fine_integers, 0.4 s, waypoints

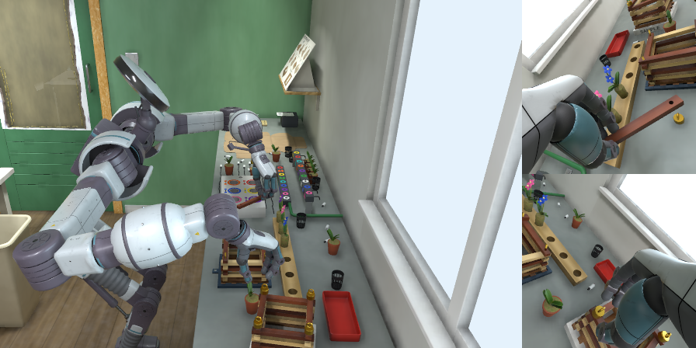R 564 -615 218, 0 0 -100, 90 43 0, 36, tips 21 30 153, 34 86 155, 9 86 155. L 608 -28 158, 0 1 -100, -62 79 1, 10, tips 20 -41 153, 33 -72 155, 9 -71 154. Base. Camera 507 -1596 976, 5 91 -42, 100 -4 3
56414,-61502,21829,16720,26545,-15,3611,2122,2967,15322,3384,8603,15470,912,8634,15463,60792,-2751,15831,-10260,29653,114,1016,2042,-4117,15321,3322,-7196,15485,911,-7150,15413,0,0,0

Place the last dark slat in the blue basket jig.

56400,-61514,21806,16673,26552,-11,3605,2140,2976,15315,3384,8519,15468,910,8572,15462,59891,-14598,16499,-6686,30687,11,0,2542,-6517,14521,3111,-5946,15013,806,-6056,14890,-5,-16,0
